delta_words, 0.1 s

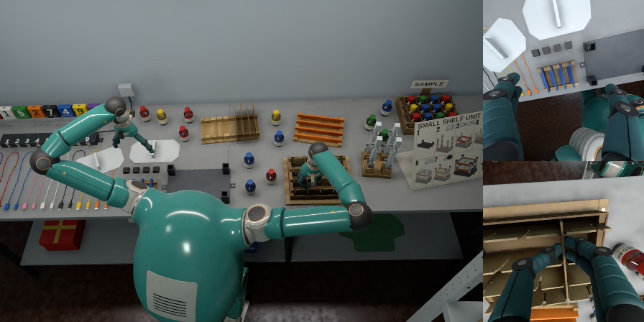R 195 1487 901, -9 100 1, -100 -9 2, 0, tips 0 -8 145, 12 7 146, -12 7 146. L -492 1303 982, 0 100 0, 96 0 -26, 126, tips 0 75 145, 12 -74 147, -12 -74 147. Base. Camera 1551, -4 82 57, 100 5 0

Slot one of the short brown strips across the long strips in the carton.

R down 1 open 2t500497500i500503500m500503500 L right 0 B500500500
